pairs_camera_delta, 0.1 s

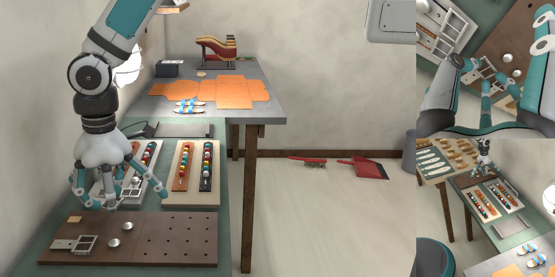R -196 118 696, 0 92 40, -27 39 -88, 37, tips 0 -24 146, 102 -33 138, 16 22 146, -16 22 147, -106 -34 135. Base. Camera 437, -1 -92 -40

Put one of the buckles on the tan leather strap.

position x=+18 y=-6 z=+10 rotation rx=-0.2 ry=+11.0 rz=+4.7 grip=-15 thumb thumb_x=+0 thumb_y=+19 thumb_z=-10 index index_x=-1 index_y=+1 index_z=+1 middle middle_x=-11 middle_y=-15 middle_z=-9 ring ring_x=+10 ring_y=-15 ring_z=-9 little little_x=+0 little_y=+0 little_z=+0 | base forward=+0 left=+0 turn_left=+0.0
